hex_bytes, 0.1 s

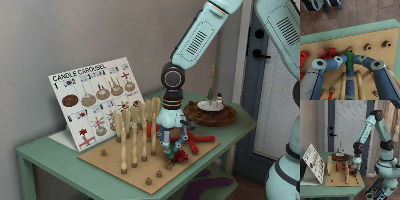R 75 532 978, 0 100 1, -98 0 -19, 13, tips 0 -16 146, 12 7 147, -12 7 146. Base. Camera 1436, 1 35 94, 100 -2 0

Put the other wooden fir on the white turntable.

7187787628127E983AFFF800800800800800800800800800800800800
